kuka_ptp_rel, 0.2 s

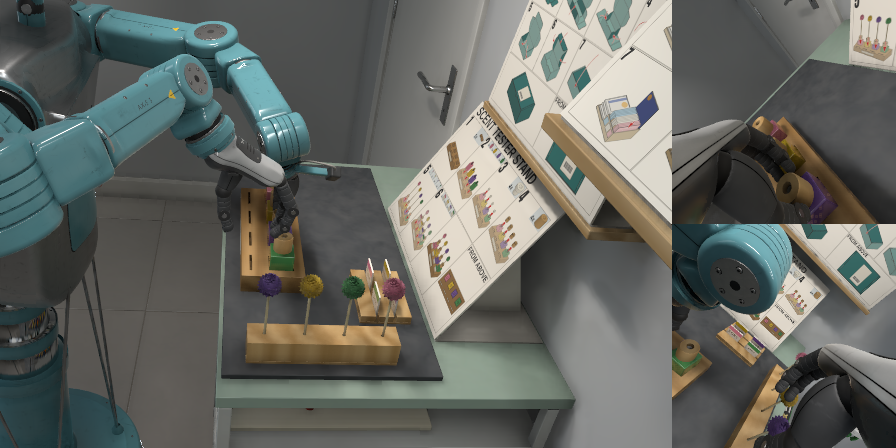R joints 143 70 -113 138 78 -78 71, 421 -259 213, 1 0 -100, 100 -3 1, 50, tips 15 14 125, 23 79 125, 7 79 126. L joints 105 -19 -102 54 89 -116 157, 484 -36 98, 0 0 -100, -5 -100 0, 35, tips 15 -22 125, 24 -71 125, 6 -72 125. Torso joints 269. Base. Camera 375 -1062 715, 17 84 -52, 98 -12 13

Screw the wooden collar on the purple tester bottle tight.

L: PTP_REL {A1 0.02, A2 0.02, A3 0.02, A4 0.12, A5 -0.07, A6 0.02, A7 -0.07}
L: GRIP(32.6)
L: SET_thumb({thumb_x 0.5, thumb_y -3.2, thumb_z 0.0})
L: SET_index({index_x 0.0, index_y 1.5, index_z 0.0})
L: SET_middle({middle_x 0.0, middle_y 2.0, middle_z 0.0})
